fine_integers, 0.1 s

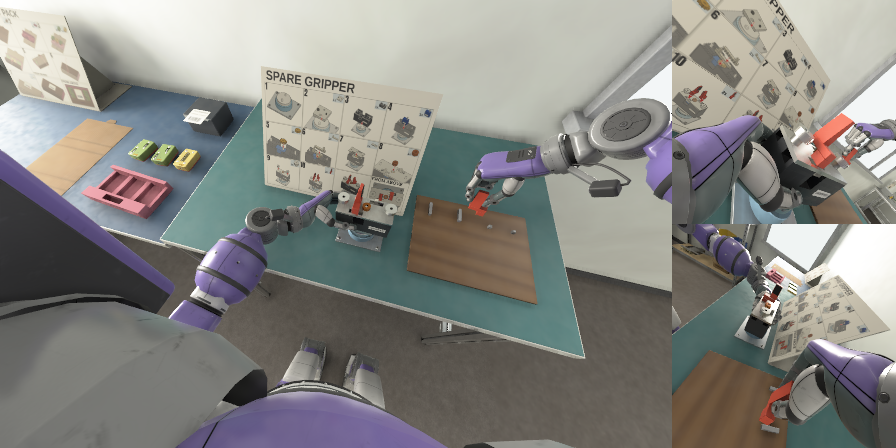R 447 -212 991, -3 -6 -100, 23 97 -6, 7, tips 15 30 124, 15 60 126, 6 45 63, -10 43 56. L 380 46 920, -3 -98 -19, -100 4 0, 50, tips 16 -14 124, 22 -79 126, 4 -79 125, -12 -79 121. Base. Head 15 61. Camera 86 17 1401, 47 13 -87, 26 -97 0
44680,-21206,99094,-3644,-30987,947,726,1517,3046,12430,1544,6038,12576,633,4506,6291,-994,4287,5564,37976,4632,91969,13203,-13729,10913,4991,1575,-1396,12424,2163,-7861,12586,444,-7915,12514,-1156,-7871,12143,0,0,0,2615,10653

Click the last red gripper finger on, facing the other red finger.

43670,-18027,99976,576,-31249,871,0,1617,3846,12180,1644,5239,12326,625,4521,6347,-996,4288,5546,37942,4631,91819,13229,-13725,10870,3482,1607,-5089,11420,2107,-5745,12153,371,-6820,12311,-1191,-7356,12100,2,-8,0,2615,10651
